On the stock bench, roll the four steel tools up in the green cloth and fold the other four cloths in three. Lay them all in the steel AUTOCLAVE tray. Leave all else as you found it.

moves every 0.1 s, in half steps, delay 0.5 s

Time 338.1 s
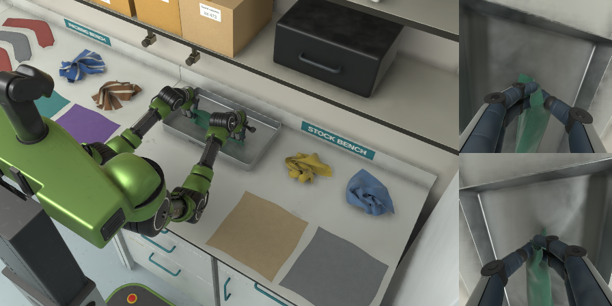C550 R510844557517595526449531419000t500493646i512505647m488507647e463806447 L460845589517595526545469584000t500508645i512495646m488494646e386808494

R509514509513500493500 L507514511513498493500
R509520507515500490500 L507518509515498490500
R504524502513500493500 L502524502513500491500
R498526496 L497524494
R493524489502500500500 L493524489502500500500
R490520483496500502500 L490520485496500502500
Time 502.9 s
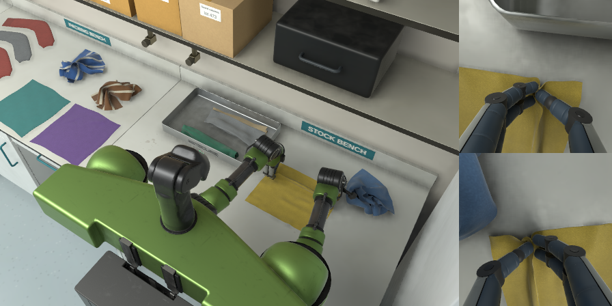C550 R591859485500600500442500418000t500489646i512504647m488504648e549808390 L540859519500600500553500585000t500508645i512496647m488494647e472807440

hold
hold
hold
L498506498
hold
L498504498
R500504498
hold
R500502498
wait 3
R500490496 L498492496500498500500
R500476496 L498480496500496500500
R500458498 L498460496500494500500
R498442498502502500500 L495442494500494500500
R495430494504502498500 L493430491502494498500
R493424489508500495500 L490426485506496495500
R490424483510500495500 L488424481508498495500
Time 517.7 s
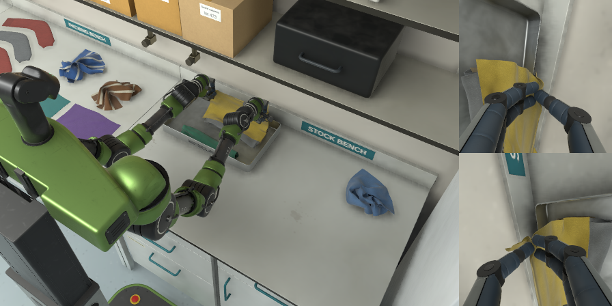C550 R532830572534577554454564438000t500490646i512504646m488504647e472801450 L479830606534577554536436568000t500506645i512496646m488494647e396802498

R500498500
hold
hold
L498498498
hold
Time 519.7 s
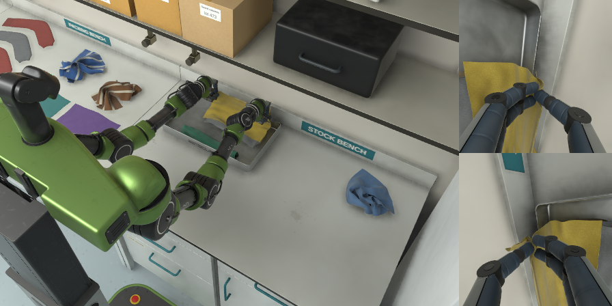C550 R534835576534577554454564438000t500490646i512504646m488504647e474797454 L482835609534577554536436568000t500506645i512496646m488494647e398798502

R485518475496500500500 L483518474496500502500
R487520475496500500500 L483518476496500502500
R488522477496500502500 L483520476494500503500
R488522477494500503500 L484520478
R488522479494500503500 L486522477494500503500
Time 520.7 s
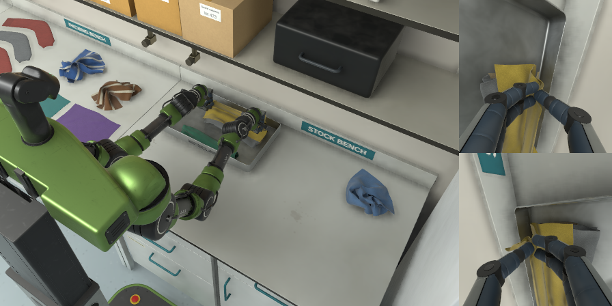C550 R529842568532580551454560434000t500490646i512504646m488504647e470803448 L476841601532580551537440571000t500506645i512496646m488494647e394805495

R490528483 L488528483496500502500
R492526485496500502500 L488528485
R492526485 L491526487498500502500
R495520488 L493524489498500502500
R497514490 L495516490
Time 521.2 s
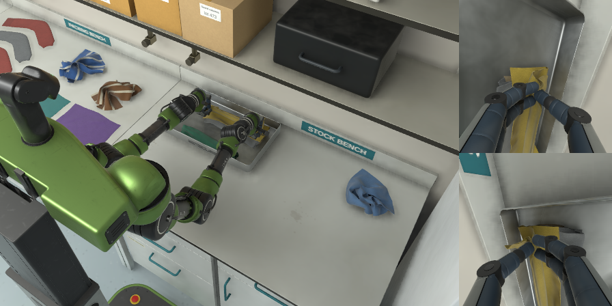C550 R527847565530582548453557432000t500490646i512504646m488504647e469805446 L474846597531582548538443573000t500506645i512496646m488494647e392807493

R497506494 L495508494
hold
hold
hold
hold
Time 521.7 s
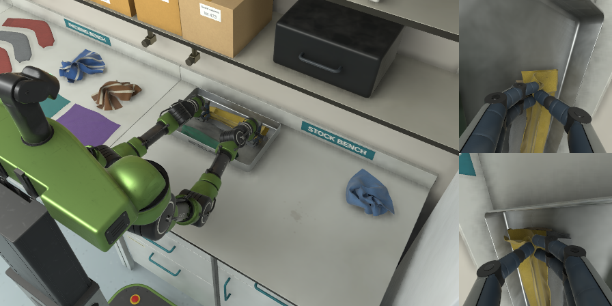C550 R525852563529584546452555431000t500490646i512504646m488504647e469806444 L472852594529583546539445574000t500506645i512496646m488494647e390809491

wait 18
R498500496 L498500496
R497502494 L495502494500498500500
R495504490 L493504491
R495506490 L493504491
R495506488 L493506489
R495506490 L493506491
hold
hold
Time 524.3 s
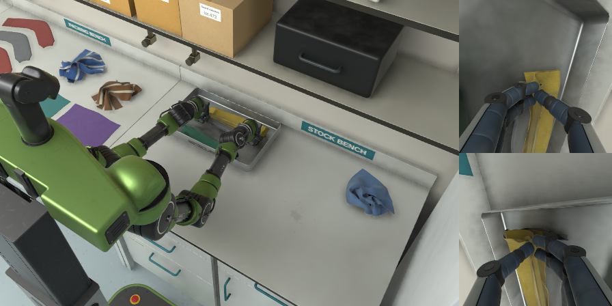C550 R525853562529584546452555431000t500490646i512504646m488504647e468806444 L472853594529584546539445574000t500506645i512496646m488494647e390809491

L498500496498500500500
hold
hold
hold
hold
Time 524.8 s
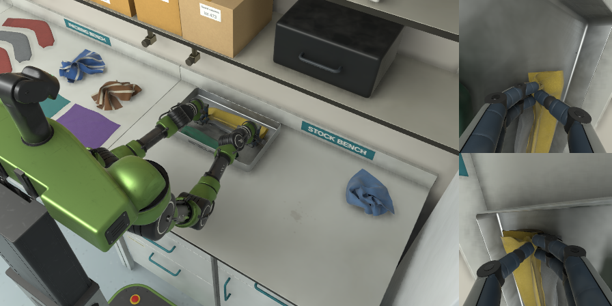C550 R524855561529584546452555431000t500490646i512504646m488504647e468808442 L471855592529584547539445574000t500506645i512496646m488494647e389810490

hold
hold
R500500498
hold
hold
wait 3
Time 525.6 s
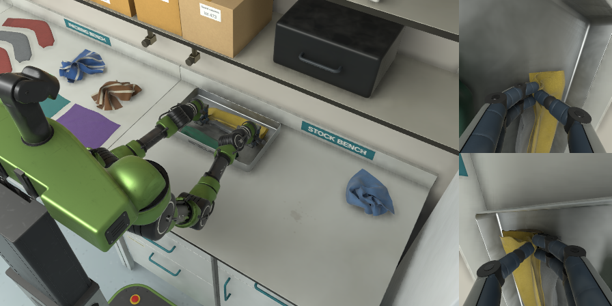C550 R524855561529584546452555431000t500490646i512504646m488504647e468808442 L471855592529584546539446575000t500506645i512496646m488494647e389810490

R500496498t500519490i500488493m500484492 L498496498t500483491i500512494m500514493
R500494498t500508495i500499497m500496496 Lt500495496i500501498m500503497
Rt500496499i500510500m500509499 L498494498t500508500i500490500m500492500
R500494498t500492500i500512500m500512499 L498494498t500512501i500487501m500489500
R498494498t500490501i500512501m500513500 Lt500513501i500486501m500488500
R498494498t500494501i500507501m500508501 L500494498t500507501i500493501m500494501
R498494498i500502501m500503501 L500494498t500502500i500498500
R498494496 L500492498
R500494496 Lt500499500
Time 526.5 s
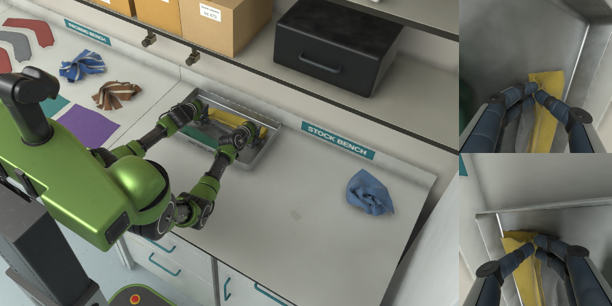C550 R524855561529584546452555431000t500490644i512507646m488506646e468807442 L471855592529584546539446575000t500507644i512494645m488493646e389810490

R500494498 L498494498
hold
L498496498
hold
hold
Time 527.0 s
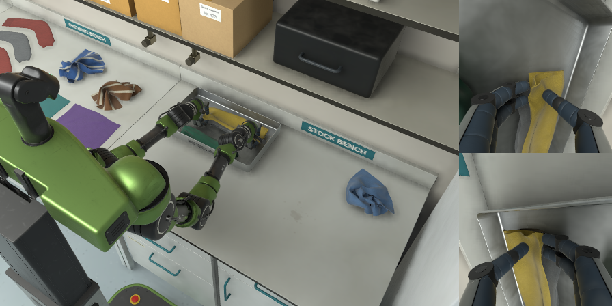C550 R524854561529584546452555431019t500481645i512517647m488518647e468808442 L471854592529584546539446575019t500519645i512483647m488483647e389810490

hold
hold
L500498498
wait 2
R497486494496500502500 L500486498498500500500
R495472492494500505500 L498474496496500502500
R493458489490500505500 L495460492492500505500
R492450485489500507500 L493454487491500507500
R488448481485500510500 L490450483487500509500
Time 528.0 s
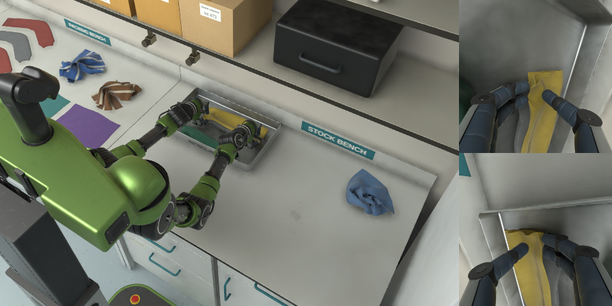C550 R524854561529584546452555431019t500481645i512517647m488517647e468807442 L471853592529584546539446575018t500518645i512483647m488483647e389810490

R486446479483500512500 L490448481483502512500
R483448476481500514500 L488448477479502512500
R483450474479500514500 L485450475479502512500
R481454470479500512500 L483452474479502512500
R481454470481500512500 L483454472481500512500
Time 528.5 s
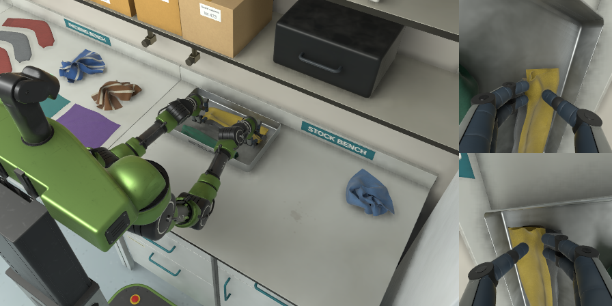C550 R523848559527587542450550429019t500481645i512517647m488517647e468808442 L470848591527587543540450577018t500518645i512483647m488483647e389810490

R481458472483500510500 L483458474485500512500
R483464474487500509500 L485464475487500509500
R488476481 L490476483
hold
hold
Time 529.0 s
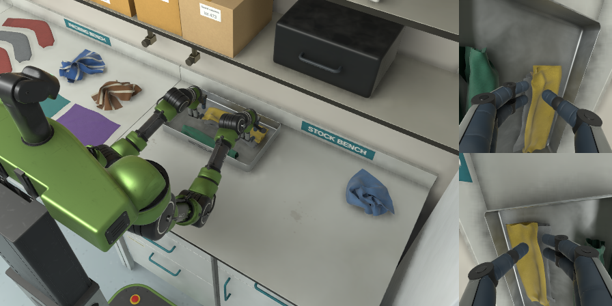C550 R520839554519593530446536423019t500481645i512517647m488517647e469806444 L467839587520593531544464582018t500518645i512483647m488483647e391808492

hold
hold
B500498500
B500492500
B500483500
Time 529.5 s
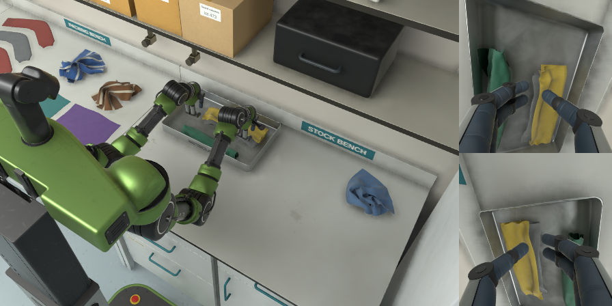C550 R518833550514596524445528421019t500481645i512517647m488517647e469806445 L465833583515596524546472584018t500518645i512483647m488483647e392807493

B500474500
B500465499
B500457499
B500450500
B500444500
B500439499
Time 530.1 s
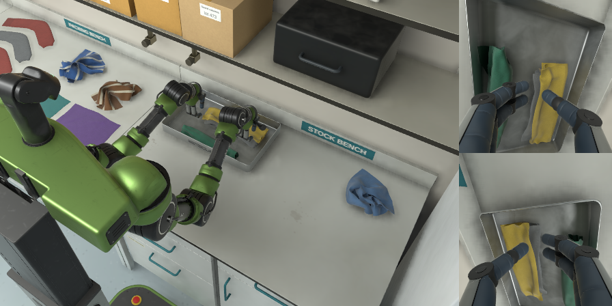C550 R519833549515596523445527421019t500481645i512517647m488517647e472806443 L467834582515596524546472584018t500518645i512483647m488483647e395807491

B500435499
B500432499
B500429499
B500429499
B500430500
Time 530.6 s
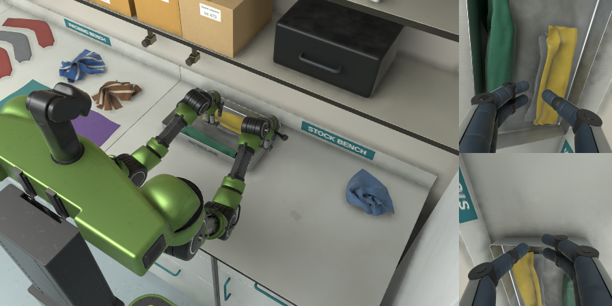C550 R540833536514596523445527421019t500481645i512517647m488517647e491806430 L488833569515596524546472584018t500518645i512483647m488483647e414807478

B500432499
B500435499
B500439499
B500445500
B500451500
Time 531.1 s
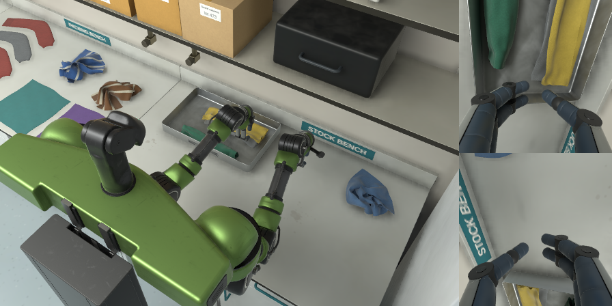C550 R571833516514596523445527421019t500481645i512517647m488517647e521806410 L518833549515596524546472584018t500518645i512483647m488483647e445807459

B500458500
B500466499
B500475499
B500484500
hold
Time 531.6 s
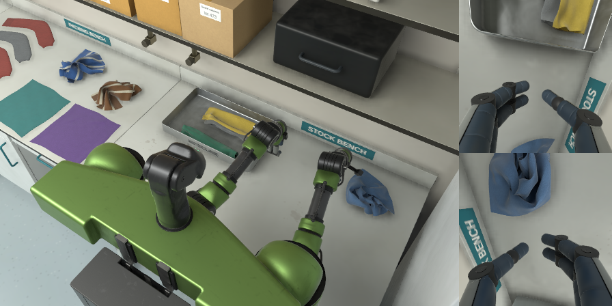C550 R599833497514596524444527422019t500481645i512517647m488517647e549806392 L547833530515596524547472584018t500518645i512483647m488483647e473807441

hold
hold
hold
hold
hold
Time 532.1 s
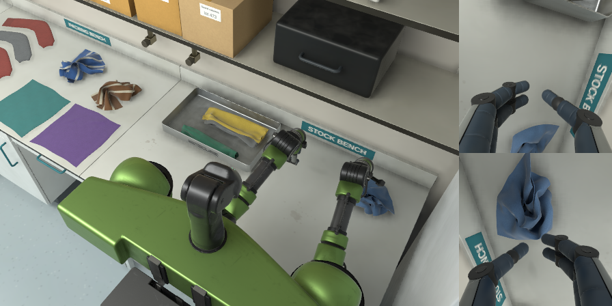C550 R613833487514596524444527422019t500481645i512517647m488517647e563806383 L561833521515596524547472584018t500518645i512483647m488483647e486807431

hold
hold
hold
R508498495498502500500t500497500i500503500m500503500 L499498492t500503500i500497500m500497500
R519498490498504500500t500491500i500509500m500509500 L503498486498500502500t500508500i500492500m500492500
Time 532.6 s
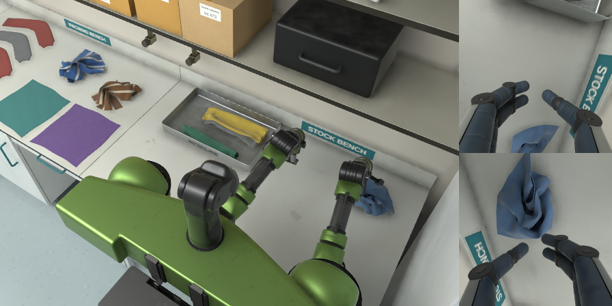C550 R612833488515596523444527422019t500481645i512517647m488517647e563806383 L560833521515596524547472584018t500518645i512483647m488483647e486807431

R534498482496508500500t500492500 L506498475496502502500
R544500477496510500500 L509498471496502502500
R552502475494514501500 L510498465494502503500
R555504472492516501500 L510498459494502505500
R559504470492518501500 L512498457494502505500
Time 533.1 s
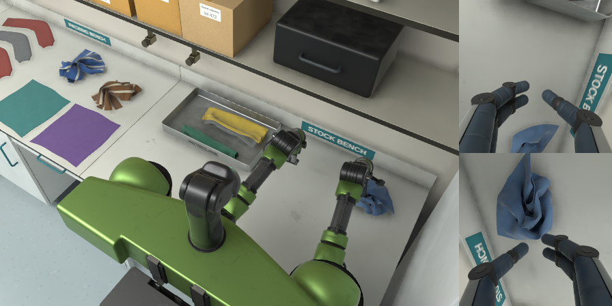C550 R613833488514596523444527422020t500481645i512517647m488518647e563806383 L560833521515596524547472584019t500519645i512482647m488482647e487807431

R561506470490518501500 L511498455494504505500
R561508468490518501500 L513498452492504505500
R561510466490520501500 L513498450493504507500
R557514466492520499500 L513498452493502507500
R555518464494520499500 L511498455492502505500
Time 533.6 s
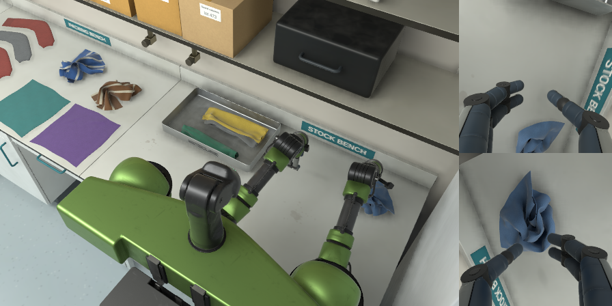C550 R622834483516597518438524426036t500473645i512526647m488526647e567804384 L562833514513597520548476584034t500526645i512475647m488475647e487808429

R549522467494518497500 L510498459494502505500
R543526469496516496500 L508498463494502505500
R534524476496514496500 L507498467494502503500
R526522481496512498500 L505498473496502502500
R515514488498508498500
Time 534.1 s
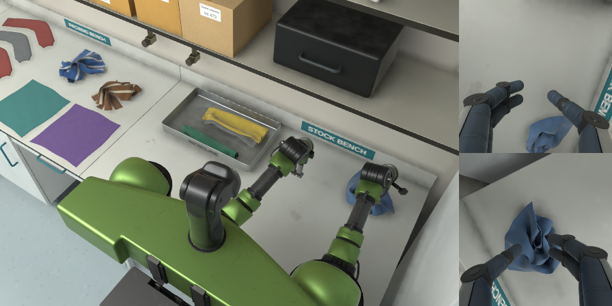C550 R634836478516598510429519432036t500473645i512526647m488526647e571801385 L565833506510598516551481584034t500526645i512475647m488475647e489808427

hold
hold
hold
hold
R504504500496494504500
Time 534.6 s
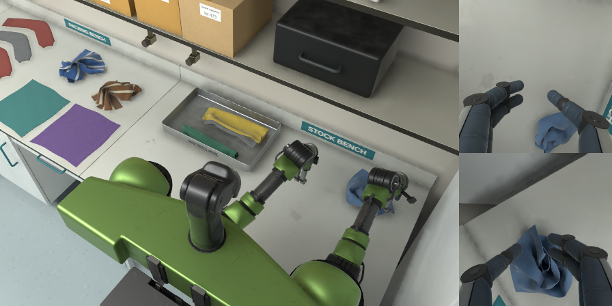C550 R642841472519598505422518440036t500473645i512526647m488526647e574800385 L567833499508599512552485584034t500526645i512475647m488475647e490808425

R508512501493488509500
R514524503489480515500
R514534503488476517500
R513540505490476517500
R509546505491480513500
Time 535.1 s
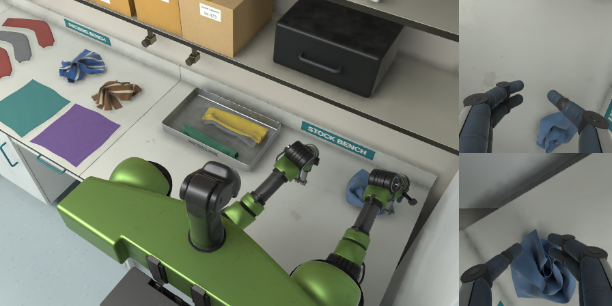C550 R643842472519598504421518441036t500473645i512526647m488526647e574800385 L567833498508599512553486584034t500526645i512475647m488475647e490808425

R505546506493488509500
R502544504
R500538502
R500530500
R498520498500500502500
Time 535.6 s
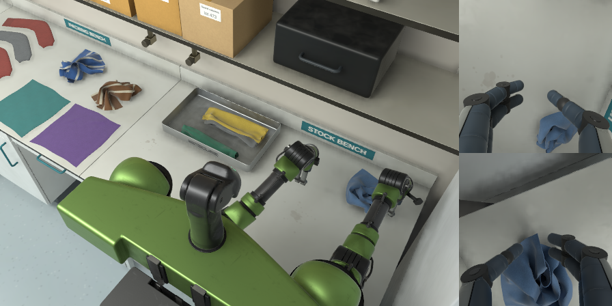C550 R646848472509600499429506430036t500473645i512526647m488526647e579795388 L567833498508599512553486584034t500526645i512475647m488475647e490808425

hold
R498502498500500500500
hold
hold
hold
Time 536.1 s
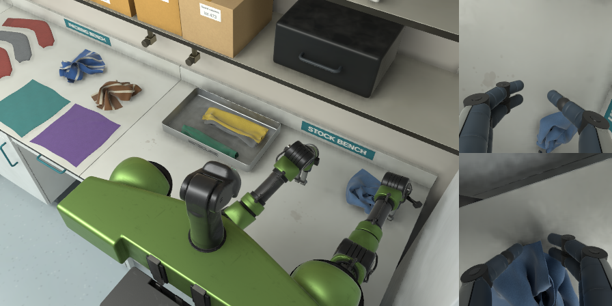C550 R647857473506600496431502427036t500473645i512526647m488526647e582791391 L567833498508599512553486584034t500526645i512475647m488475647e490808425

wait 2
Rt500505500i500494500m500494500
hold
Rt500505500i500494500m500494500
Rt500505500i500494499m500494499
Rt500505500i500494499m500494499
Rt500505500i500494500m500494500
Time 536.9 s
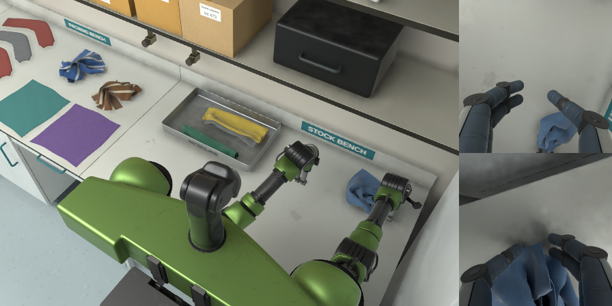C550 R647858473506600496431501427036t500473645i512526647m488526647e583790391 L567833498507599512553486584034t500526645i512475647m488475647e490808425

Rt500505500m500495500
Rt500505500i500496500m500495500
Rt500505500i500495500m500495500
Rt500505500i500495500m500495500
Rt500505500i500495500m500495500
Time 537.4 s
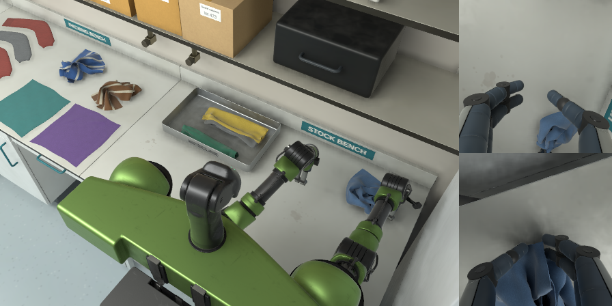C550 R647858473506600496431501427018t500481645i512516646m488517646e583790391 L567833498508599512553486584034t500526645i512475647m488475647e490808425

Rt500505500i500495500m500495500
Rt500505500i500495500m500495500
Rt500505500i500495500m500495500
Rt500506499i500493499m500494499
Rt500504499i500496499m500497499
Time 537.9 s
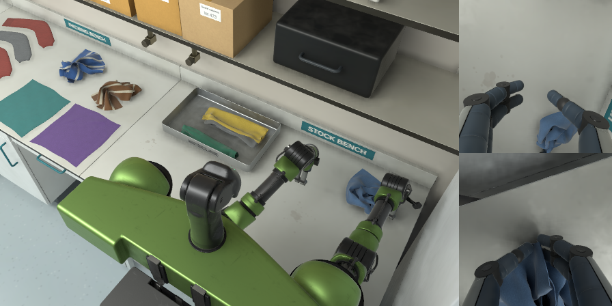C550 R647858473506600496431501427004t500489645i512510647m488510647e583790391 L567833498508599512553486584034t500526645i512475647m488475647e490808425

Rt500512494i500490495m500490495
Rt500520490i500484492m500484493
Rt500525486i500480489m500481490
Ri500480490
Rt500520488
R496496498
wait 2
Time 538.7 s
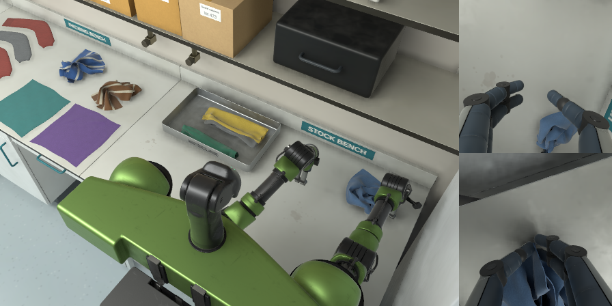C550 R647858473506600496431501427000t500492647i512507648m488506647e583790391 L567833498508599512553486584034t500526645i512475647m488475647e490808425

R496498498
hold
R496498498
hold
hold
R496496498
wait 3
R496498498
hold
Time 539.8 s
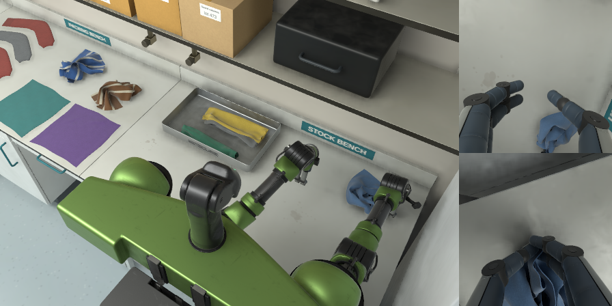C550 R646857474506600496431501427000t500496645i512500645m488504647e582790391 L567833498507599512553486584034t500526645i512475647m488475647e490808425

hold
hold
hold
R496496498
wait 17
R495484494
R493468493
R489454489
R487444487
R482440486502500502500
R480440484
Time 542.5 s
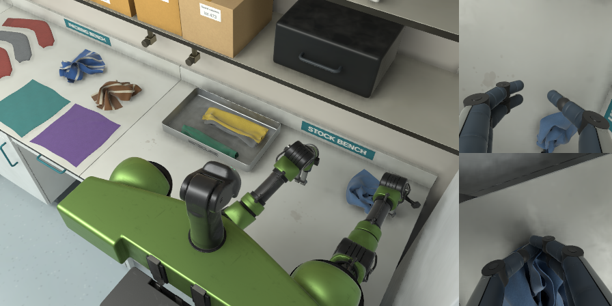C550 R645857474506600496431501427000t500496645i512500645m488504647e582790391 L567833498508599512553486584034t500526645i512475647m488475647e490808425

R478442480504500502500
R476442478
R471444475504502500500
R469444475504502500500
R467448473504502502500
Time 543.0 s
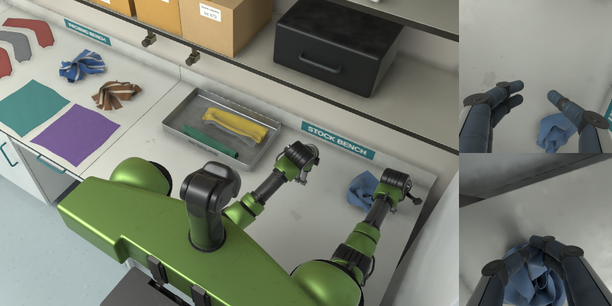C550 R644848472506600497431502427000t500496645i512500645m488504647e580794389 L567833498507599512553486584034t500526645i512475647m488475647e490808425

R467448473506502501500
R467450471
R465452469504500502500
R464454467504500502500
R462456466
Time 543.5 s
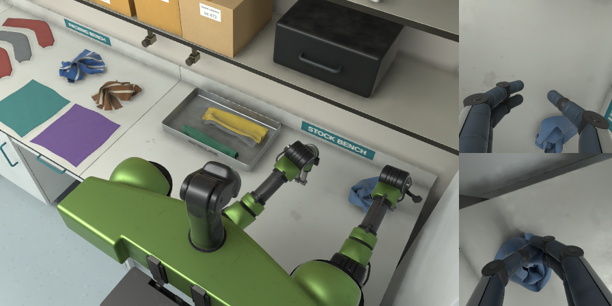C550 R639837468506600500431504428000t500496645i512500645m488504647e577799384 L567833498507599512553486584034t500526645i512475647m488475647e490808425

R460458466504500502500
R460460464
R458464462504500502500
R460466462
R460470464
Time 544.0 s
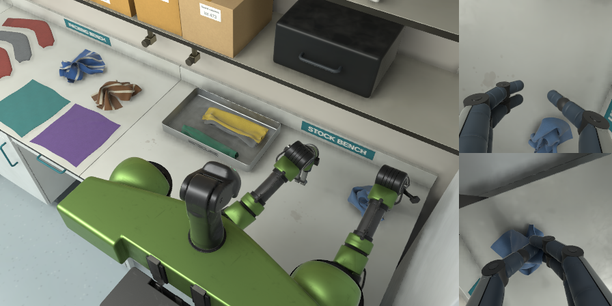C550 R632828462505600504430506428000t500496645i512500645m488504647e574804380 L567833498507599512553486584034t500526645i512475647m488475647e490808425

R465474469502500500500
R476482478
R487490487
hold
hold
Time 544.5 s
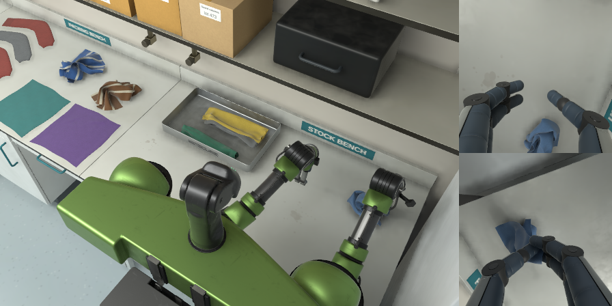C550 R625821455505600507430508429000t500496645i512500645m488504647e570808375 L567833498508599512553486584034t500526645i512475647m488475647e490808425

hold
hold
hold
hold
R494482499504500500500
R488466497508500497500
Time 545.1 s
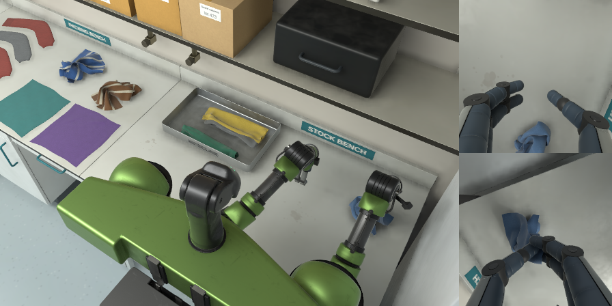C550 R621818452505600507430508429000t500496645i512500645m488504647e568810373 L567833498507599512553486584034t500526645i512475647m488475647e490808425

R483446496511500493500
R477432494513500491500
R475418494517500488500
R471408495519500488500
R469402495521500488500
R468398497521500488500
R468396497523500486500
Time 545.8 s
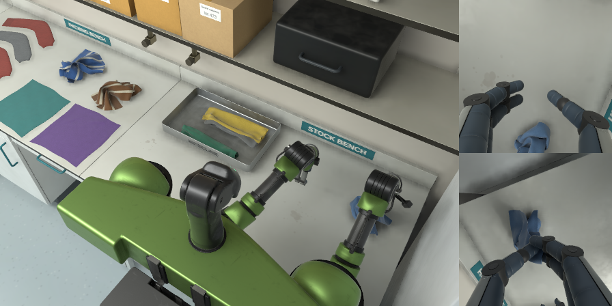C550 R619812452507599512431514429000t500496645i512500645m488504647e567810373 L567833498507599512553486584034t500526645i512475647m488475647e490808425

R468394497523500486500
R468394497525500485500
R470398497523500486500
R472406499521500488500
R474416499519500488500
